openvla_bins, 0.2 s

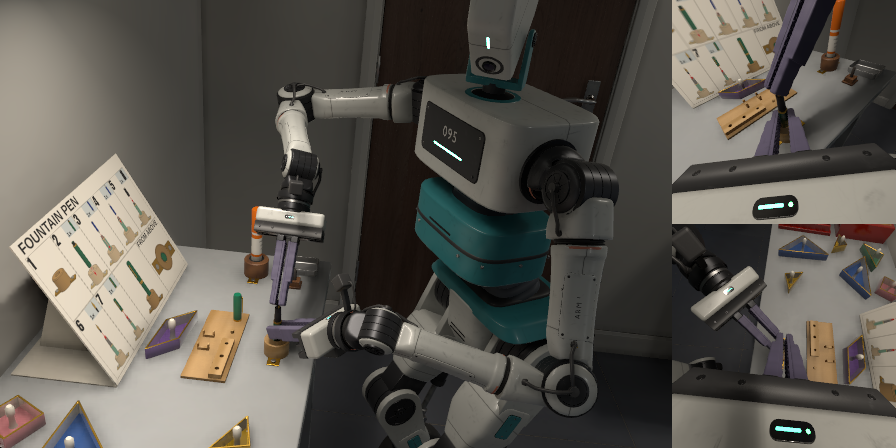R -107 139 1167, -15 97 -21, -99 -13 9, 5. L -110 200 1194, -70 11 71, 65 -30 69, 15. Camera 782, 7 -89 -45

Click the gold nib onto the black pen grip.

128 128 128 128 128 128 40 128 128 128 128 128 128 0
